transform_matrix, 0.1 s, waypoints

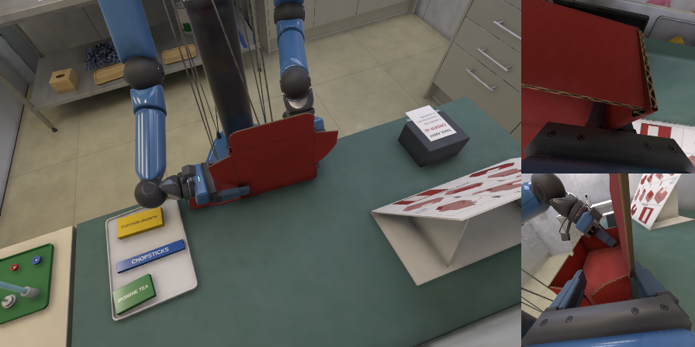R 500 -97 882, 0 97 -24, 100 -1 -4, 82. L 516 104 851, 58 -2 -81, 4 100 0, 14. Base. Camera 931 -118 1514, -55 10 -83, 32 94 -10
right matrix: 0.044 0.999 0.000 0.500 0.239 -0.010 0.971 -0.097 0.970 -0.043 -0.239 0.882; gripper: 0.082
left matrix: -0.811 0.037 0.584 0.516 0.028 0.999 -0.025 0.104 -0.584 -0.004 -0.812 0.851; gripper: 0.014
base: 0.000 0.000 0.000

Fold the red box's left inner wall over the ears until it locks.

right matrix: 0.044 0.999 0.003 0.498 0.248 -0.013 0.969 -0.095 0.968 -0.042 -0.249 0.884
left matrix: -0.807 0.024 0.590 0.518 0.016 1.000 -0.017 0.106 -0.590 -0.004 -0.807 0.846; gripper: 0.011
